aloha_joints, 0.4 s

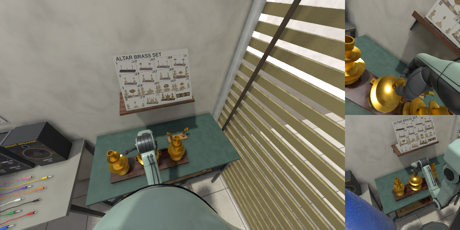R joints -6 2 135 -1 -100 3, 513 64 261, 0 1 -100, 100 6 0, 14, tips 20 34 148, 21 79 150, 8 54 76, -13 52 68. Torso joints 755. Base. Head -12 46. Camera 109 -17 936, 67 -15 -72, -21 -98 0
[-0.113, 0.037, 2.359, -0.025, -1.746, 0.048, 0.12, 0.020, 0.034, 0.148, 0.021, 0.079, 0.150, 0.008, 0.054, 0.076, -0.013, 0.052, 0.068, 0.755, 0.000, 0.000, 0.000, -0.215, 0.810]

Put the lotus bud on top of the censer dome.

[-0.112, 0.024, 2.347, -0.024, -1.721, 0.049, 0.00, 0.021, 0.045, 0.145, 0.023, 0.066, 0.147, 0.008, 0.054, 0.077, -0.013, 0.052, 0.068, 0.756, 0.000, 0.000, 0.000, -0.215, 0.810]
